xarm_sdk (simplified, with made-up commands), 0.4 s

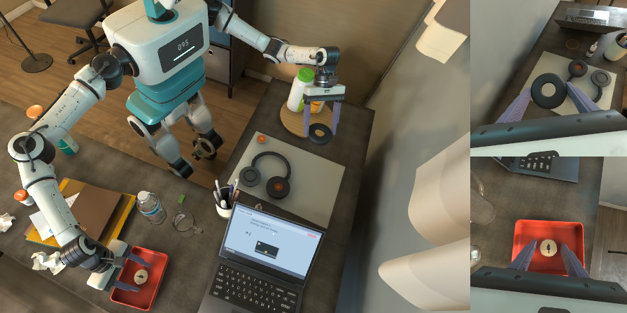R 481 -599 27, 37 14 -92, 34 -94 0, 64. L 663 147 211, 41 -40 -82, -71 -71 0, 91. Base. Camera 759 -502 955, -31 42 -85, 78 63 3
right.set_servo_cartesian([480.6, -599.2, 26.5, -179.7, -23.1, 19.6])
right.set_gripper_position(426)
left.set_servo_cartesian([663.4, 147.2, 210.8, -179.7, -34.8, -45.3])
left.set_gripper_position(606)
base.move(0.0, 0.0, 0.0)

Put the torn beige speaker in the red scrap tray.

right.set_servo_cartesian([480.6, -598.9, 66.7, -180.1, -22.9, 20.3])
left.set_servo_cartesian([663.3, 147.2, 210.8, -179.6, -34.9, -45.3])
left.set_gripper_position(540)
